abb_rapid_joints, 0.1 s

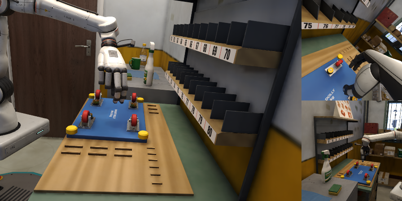R joints -25 1 101 -64 87 64, 572 99 152, 1 0 -100, 58 -81 0, 70, tips 21 21 176, 34 112 178, 9 112 178, -14 57 93, -30 55 84. Torso joints 338. Base. Camera 888 -692 423, -20 93 -31, 96 24 12
MoveAbsJ [-25.0,1.4,100.7,-63.7,87.5,63.5], vmax, fine, tool0;
g_MoveTo 70.3;
Set_thumb [21.3,20.7,176.5];
Set_index [34.0,112.5,178.0];
Set_middle [8.9,112.2,177.6];
Set_ring [-13.9,57.1,93.5];
Set_little [-30.1,55.4,84.4];
Set_torso [337.8];
Set_base [0.0,0.0,0.0];

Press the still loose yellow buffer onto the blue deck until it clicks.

MoveAbsJ [-27.9,-6.1,105.9,-63.8,89.3,59.0], vmax, fine, tool0;
g_MoveTo 70.7;
Set_thumb [20.9,20.6,176.5];
Set_index [33.9,112.4,178.0];
Set_middle [9.0,112.1,177.6];
Set_ring [-13.9,57.2,93.0];
Set_little [-29.8,55.4,84.2];
